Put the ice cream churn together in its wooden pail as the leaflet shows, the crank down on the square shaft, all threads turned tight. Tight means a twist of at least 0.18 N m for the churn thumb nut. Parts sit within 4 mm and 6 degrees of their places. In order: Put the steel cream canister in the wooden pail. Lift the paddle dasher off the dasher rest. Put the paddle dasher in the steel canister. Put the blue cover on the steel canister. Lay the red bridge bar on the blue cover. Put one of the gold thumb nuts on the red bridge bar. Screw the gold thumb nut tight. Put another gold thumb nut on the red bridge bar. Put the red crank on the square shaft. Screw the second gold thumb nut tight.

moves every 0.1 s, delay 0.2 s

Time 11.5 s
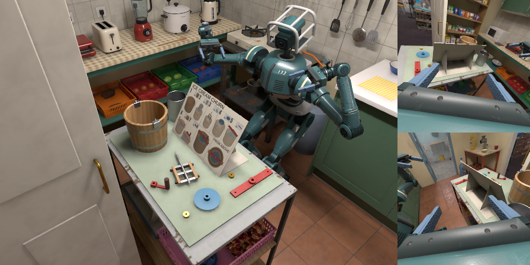C540 R523673612522538410404494474110e520715702 L611668536404528492490496599110e686719513

hold
R500498500 L500498500
R500494500e500494500 L500494500e500494500
R500489500e500488501 L500489500e499489500
R500483500e500483500 L500484500e500484500
R500478500e499480498 L500479500e503478500
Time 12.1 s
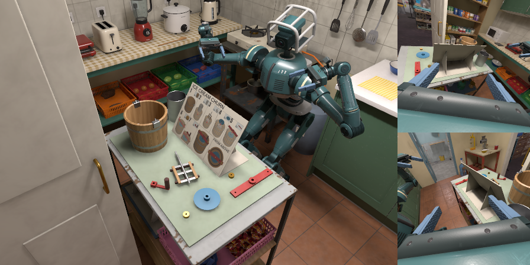C540 R523671612522538410404494474110e520714701 L611666536404528492490496599110e687718513

R500478500e499480498 L500478500e504477500
R500481500e499482499 L500480500e503479501
R500483500e500483500 L500482500e500483500
R500482500e500482500 L500482500e499483500
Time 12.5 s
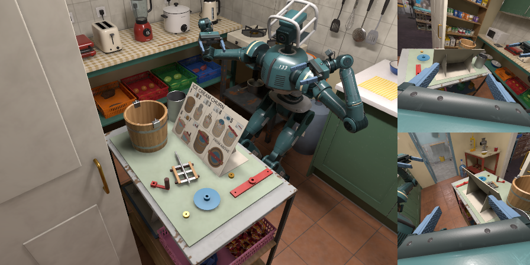C540 R523661612522538410404494474110e519704701 L611656536404528492490496599110e688706513

R500481500e500481500 L500480500e500481500
R500481500e500481501 L500481500e499481500
R500483500e500482501 L500483500e498483500
R500481500e500481500 L500481500e500481500
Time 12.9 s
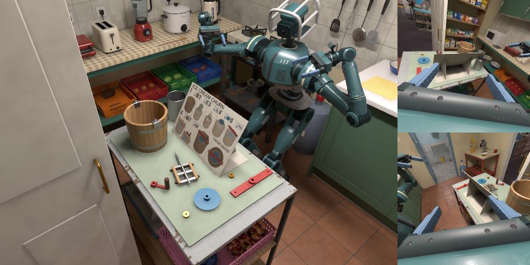C540 R523654612522538410404494474110e519697701 L611648536404528492490496599110e688700513

R500481500e500481500 L500481500e500481500
R500482500e500482500 L500482500e499483500
R500480500e500480500 L500480500e500480500
R500480500e500480500 L500480500e500479500
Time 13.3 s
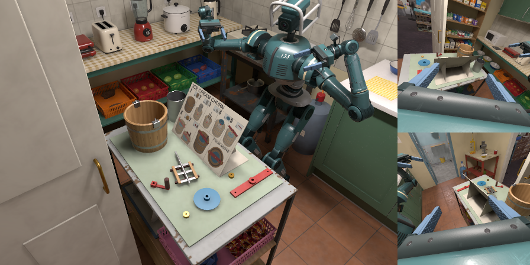C540 R523645612522538410404494474110e519689701 L611640536404528492490496599110e688692513

R500481500e500481500 L500481500e500481500
R500482500e500482501 L500482500e499483500
R500481500e500481500 L500481500e500482500
R500481500e500481500 L500481500e500481500
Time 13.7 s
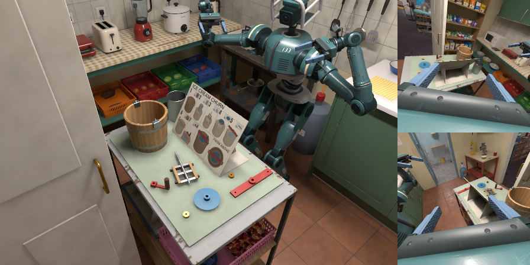C540 R523637612522538410404494474110e519680701 L611632536404528492490496599110e688683513

R500482500e500481500 L500482500e499482500
R500485500e501484502 L500485500e496487500
R500491500e502489503 L500491500e495492500
L500497500e497497500
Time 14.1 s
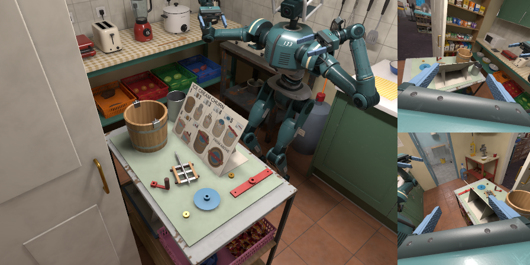C540 R523629612522538410404494474110e519672701 L611624536404528492490496599110e688675513

hold
hold
hold
R500499500
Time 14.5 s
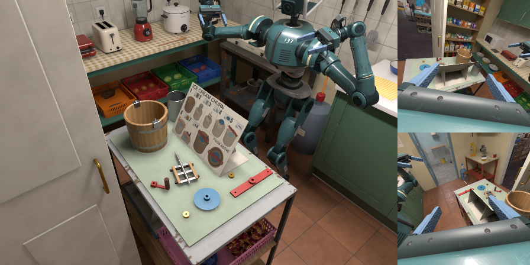C540 R523627612522538410404494474110e520670702 L611622536404528492490496599110e686673513

B501500501
B509498507
B522495519
B536493531
B548492540
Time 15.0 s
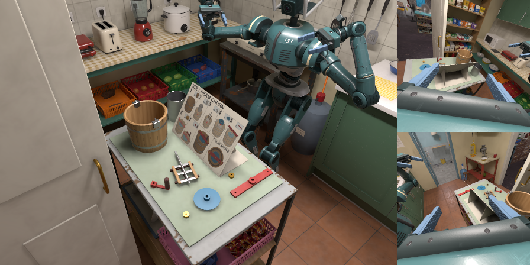C540 R522627610524538411404494472110e514669697 L611622535404528490489496599110e686673513

B555491546
B558490548
B556490547
B550491542
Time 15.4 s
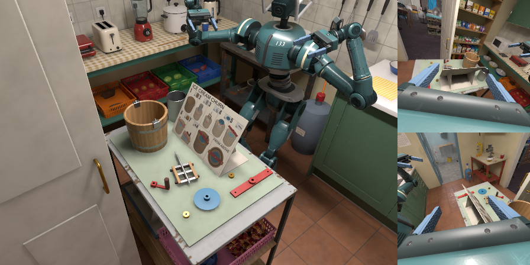C540 R506627586535538414408494460110e486669669 L604622522407528478476496597110e681673510

B540493534
B527495524
B513498512
hold
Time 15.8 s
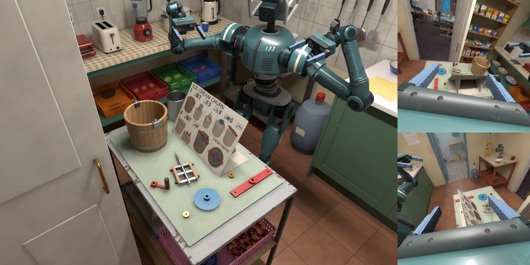C540 R494627563544538419413495450110e470669649 L599622511410528468466496594110e678673508

hold
hold
hold
hold
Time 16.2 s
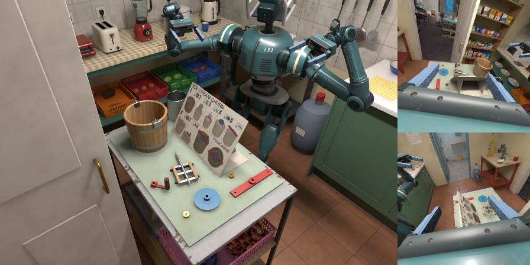C540 R494627559546538420414494449110e467669644 L599622509410528466464496593110e678673507

hold
R498505501501500501500 L499504495500499499497
R495512503503500502490 L497509488501497498488
R490522505507501503500 L493516478502494496500
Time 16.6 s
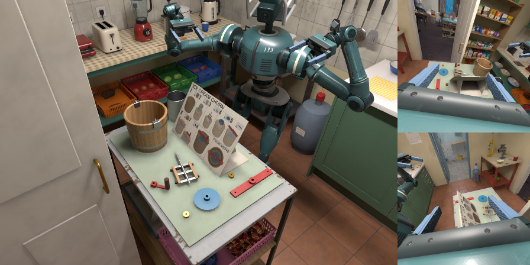C540 R494627559546538420414494449110e467669644 L599622509410528466464496593110e678673507

R486531507509502504483 L490523470502492494486
R482540508512502505500 L487529465503491493500
R480546510513502506489 L484534464503490492487
R479548511514502507500 L481538467504489492500
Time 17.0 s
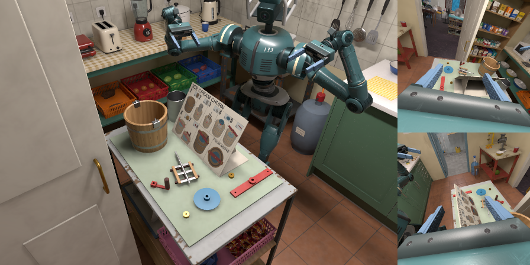C540 R489636561543547423414495449091e467671649 L596629500415534460456497590089e677676508

R480546511514502507490 L479538472504489492490
R483539509512502505500 L480534479503490493500
R486532507510502504500 L483529485503492495500e509475502
R487528507509501504495 L485525488503494496500e497487495
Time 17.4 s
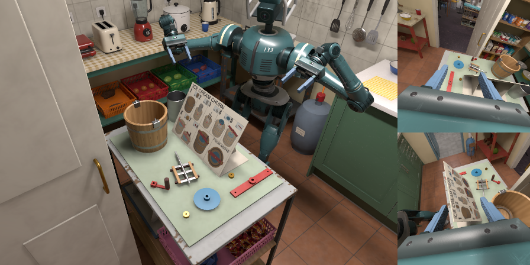C540 R481657566535565433413497451072e469673656 L588645486427547450443498582068e680674510

R485532508510501505500 L482529488504493496500e476510483
R481541510512502506500 L475537488505490494500
R479546511513503506500 L472539491505490494497
R478547512514503506500 L475533494504492495500
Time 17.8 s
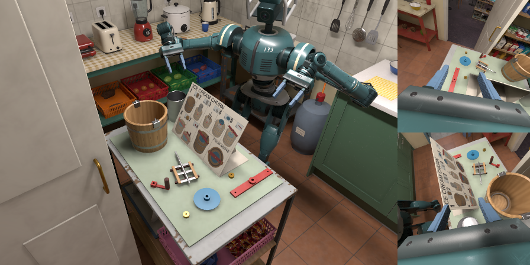C540 R473673570528578445412499453067e470674661 L579660479439556444432498573069e672673504

R479545513514502507500 L483524497503494496500
R480544512514502507500 L490515499502496497500
R482538510512502505500 L494509499
R486530508509502504500 L497505499501499500500
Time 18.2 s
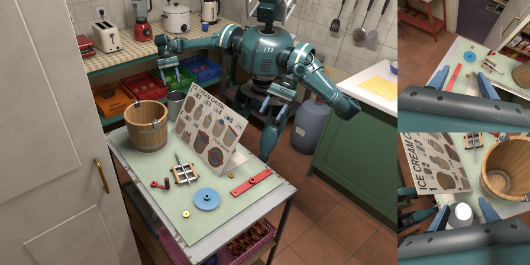C540 R464694575518591462410499456067e471676662 L570673476450563441424500565066e659680499

R490520506506502503500
R494512504504501502500
R497507502 L500500500
R499504500501500501500
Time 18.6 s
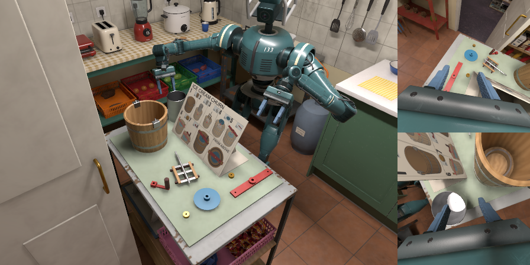C540 R458705578513595473409500458067e471677662 L569675476451564441423500564066e658681498

R499502500
hold
hold
R500504501501500500495
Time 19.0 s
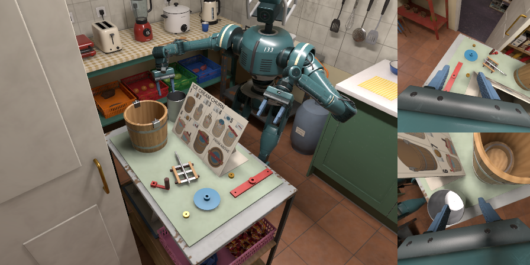C540 R458707579512596474409500458067e471677662 L569675476451564441423500564066e658681498

R501510501501500500485
R502517501
R501522502501501500484
R501524502
R500522502500500500487
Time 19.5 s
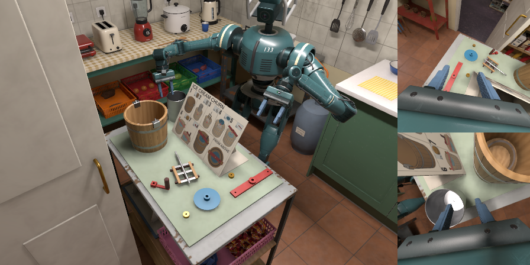C540 R458711579512596475409500458052e471678663 L569675476451564441423500564066e658681498

R500518501
R500514501500500500494
R500510500
R500507500
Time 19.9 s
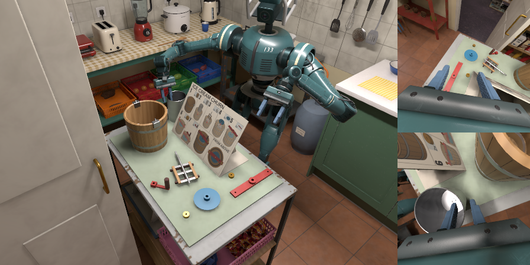C540 R458721580512596476409501459030e473680664 L569675476451564441423500564066e658681498

hold
hold
R500499500500500500475
hold
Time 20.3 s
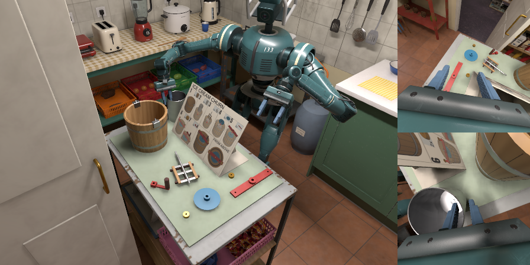C540 R458724580512596476409501459025e473681665 L569675476451564441423500564066e658681499

R500500500
hold
hold
hold
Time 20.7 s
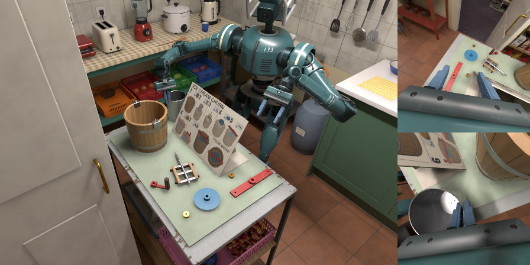C540 R458724580512596476409501459005e473681665 L569675476451564441423500564066e658681499

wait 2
R500496500
R500491500
R500481500
R500473500
R500462500
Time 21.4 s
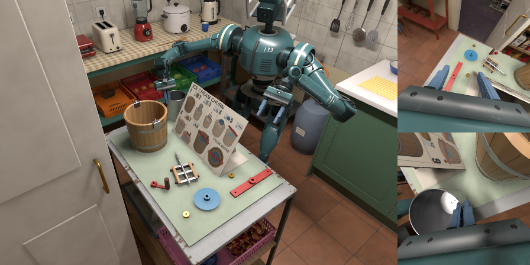C540 R458722580511596476409500459005e473680664 L569675476451564441423500564066e658681498

R501455500
R501450500
R501448500
R500449500500501499500e493481488
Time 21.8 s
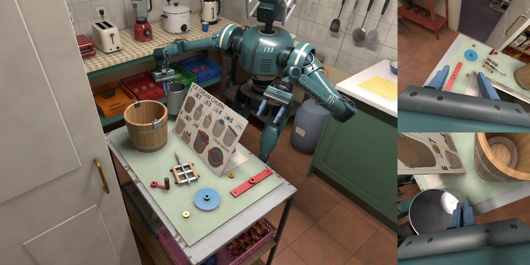C540 R458707580511596476409500459005e471677662 L569675476451564441423500564066e658681498

R500451500500503499500e493472491
R500454500500507500500e495472495
R500458500500511500500e497475496
R499462499500515500500e498475497 Le499500500
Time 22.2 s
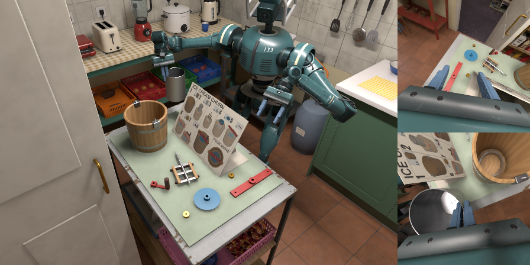C540 R458685580511596476408501460005e468668657 L569675476451564441423500564066e658681498

R499465499499517499500e499475498 Le499502500
R499466500499518499500e500477497
R499466500500518500500e501476498
R499467500500518500500e501476495
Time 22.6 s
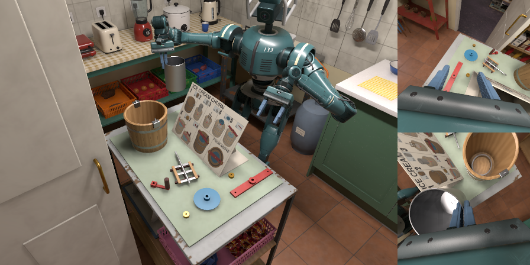C540 R458668580506596474402501481005e467657655 L569676476451564441423500564066e658681499

R499466500500518499500e502476494
R500468499500517499500e504473496
R500470499500518500500e505474497
R500474497499518500500e505477497
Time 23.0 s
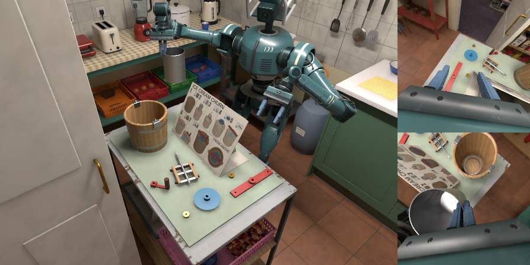C540 R457654580499596474400501509005e467646653 L569675476451564441423500564066e658681499

R500481496499518500500e504481495
R500492492500518500500e504485496
R500502488500517499500e503489496
R498510484500517499500e502492494
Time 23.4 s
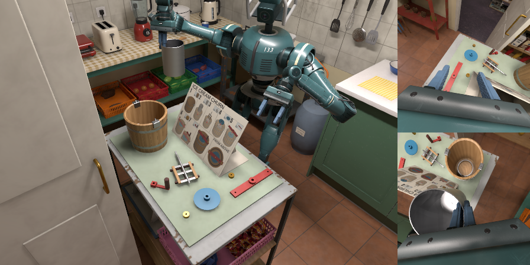C540 R457643579491596475407501536005e469636652 L569675476451564441423500564066e658681499

R494514481500518500500e501494490
R487513479500518500500
R483510478499518499500
R480508477499518499500
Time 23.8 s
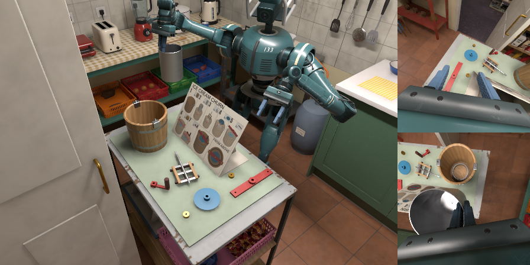C540 R455647572484596479420500560005e470632648 L569675476451564441423500564066e658681499

R479507477500518500500
R479507478500518500500
R479507478499517500500
R478508478499517500500
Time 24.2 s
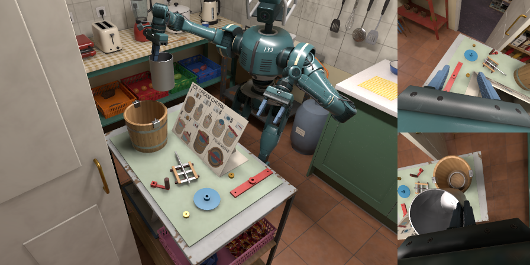C540 R446651561478596485443500582005e471630635 L569675476451564441423500564066e658681499

R480508479500518500500
R482511481500518500500
R485515484499517500500
R489520489499514500500
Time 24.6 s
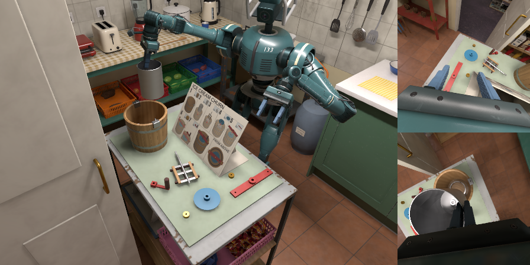C540 R436655551475596492468500595005e473630621 L569675476451564441423500564066e658681499

R493522493500510500500
R496519496500507500500
R499514498499504500500
R500509500
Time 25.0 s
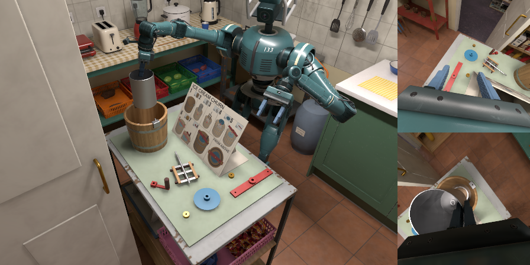C540 R432664547473596496485500599005e474633616 L569675476451564441423500564066e658681499

R500504501
R500502500
R501501500499501500500
hold
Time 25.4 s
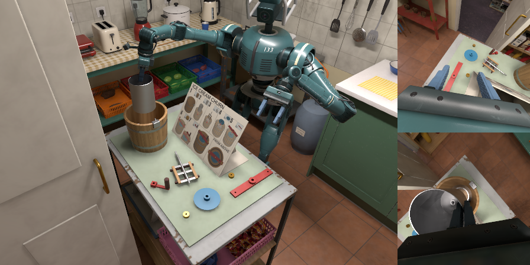C540 R431668547473596497489500599005e473635616 L569675476451564441423500564066e658681499

hold
hold
hold
hold
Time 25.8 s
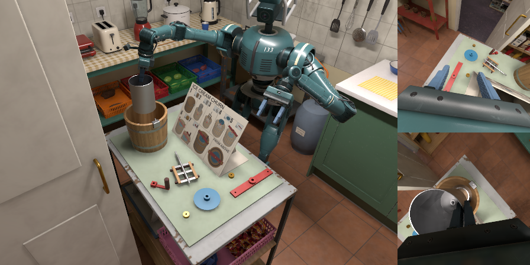C540 R432669547473596497490500599005e473635617 L569675476451564441423500564066e658681499

hold
hold
hold
R501498500
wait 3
R500501500
R500504501500501500500
R500511501
R500517501500501500500
R501525501500501499500
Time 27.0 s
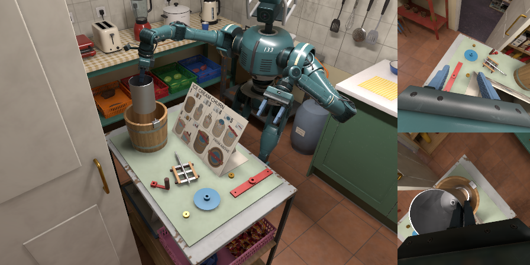C540 R432670547473596497490500600005e473636617 L569675476451564441423500564066e658681499

R501532501
R500538501500500500500
R500540500
R500540500
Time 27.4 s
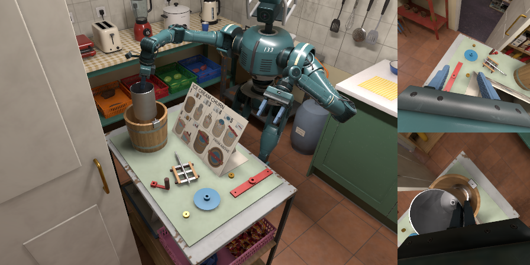C540 R432681547474596498492500600005e471640619 L569675476451564441423500564066e658681499

R500539500
R501537500
R500532500e498510499
R500523500
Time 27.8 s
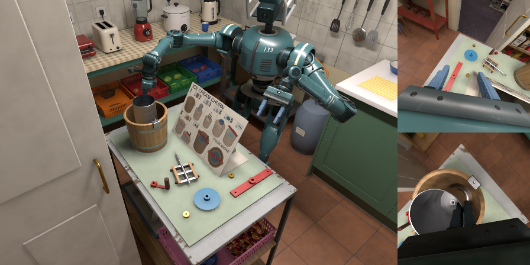C540 R432701548473596498492499600005e469650621 L569675476451564441423500564066e658681499

R501514500
R501508501
R500504500
hold
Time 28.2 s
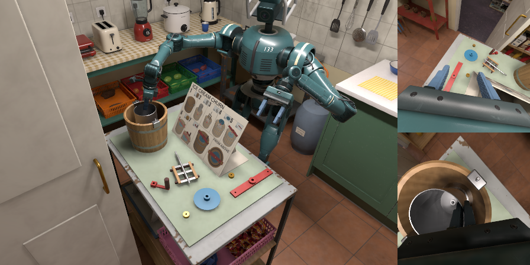C540 R432710548473596498492499600005e468652621 L569675476451564441423500564066e658681499

hold
R501499500
hold
hold
hold
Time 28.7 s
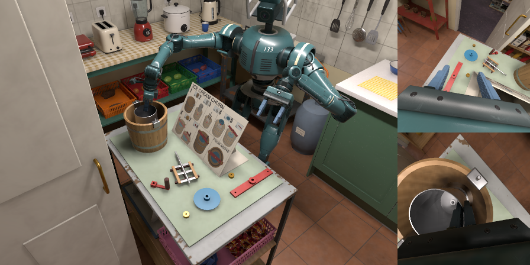C540 R432712548473596498491499600005e468653620 L569675476451564441423500564066e658681499

hold
R500499500
R500501500
R500503500
R500504500499501500500
R500504499
R500504499
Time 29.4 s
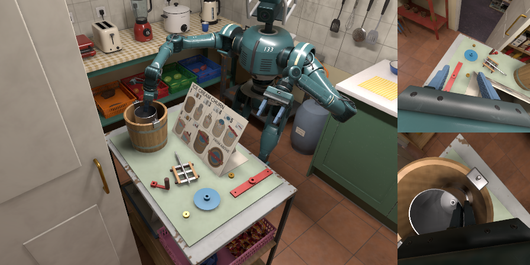C540 R432713548473596498492499600005e468653621 L569675476451564441423500564066e658681499

R500504500
R501504500
R501504500
R500504500
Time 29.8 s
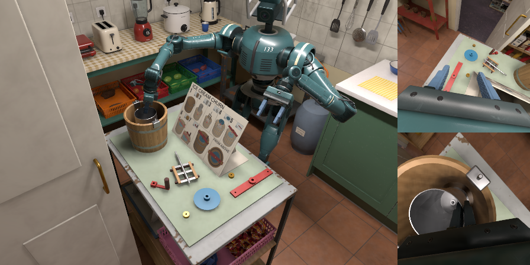C540 R432716548473596498492500600005e468655620 L569675476451564441423500564066e658681499

R500504500
R500504500
R500504500
R500504500
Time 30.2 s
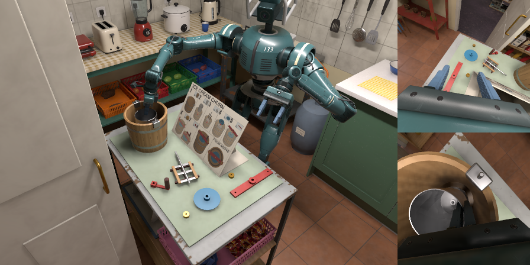C540 R432718548473596498492500600005e468655620 L569675476451564441423500564066e658681499

R501504500
R501503500
R500502500
hold
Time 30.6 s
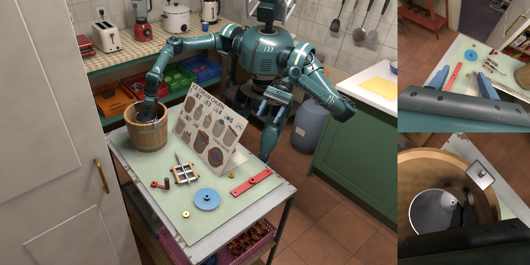C540 R432720548473596498492500600005e468657620 L569675476451564441423500564066e658681499

hold
R500499500
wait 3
R500500500500500500519
hold
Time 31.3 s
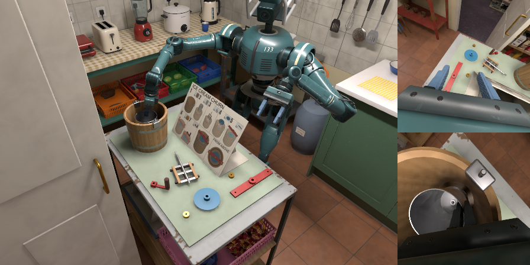C540 R432720548473596498492500600005e468657620 L569675476451564441423500564066e658681499

hold
hold
hold
hold
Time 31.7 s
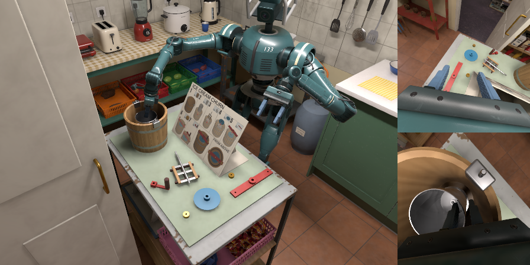C540 R432720548473596498492500600024e468657620 L569675476451564441423500564066e658681499

hold
hold
R499501500
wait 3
R500495500
R501489500
